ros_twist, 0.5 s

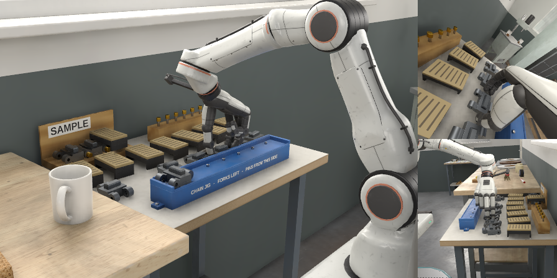R 639 -145 35, 0 -1 -100, -1 -100 1, 67, tips 22 23 176, 34 112 178, 9 111 178, -14 57 94, -30 55 84. Base. Camera -289 966 538, 63 -71 -32, -75 -67 2

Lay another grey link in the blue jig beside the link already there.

twist: {linear: {x: 0.000, y: 0.000, z: -0.004}, angular: {x: 0.00, y: 0.00, z: 0.00}}
gripper: {position: 0.059}
thumb: {thumb_x: 0.000, thumb_y: 0.010, thumb_z: 0.000}
index: {index_x: 0.000, index_y: -0.010, index_z: 0.000}
middle: {middle_x: 0.000, middle_y: -0.011, middle_z: 0.000}
ring: {ring_x: 0.000, ring_y: 0.000, ring_z: 0.000}
little: {little_x: 0.000, little_y: 0.000, little_z: 0.000}
cmd_vel: {linear: {x: 0.000, y: 0.000}, angular: {z: 0.000}}
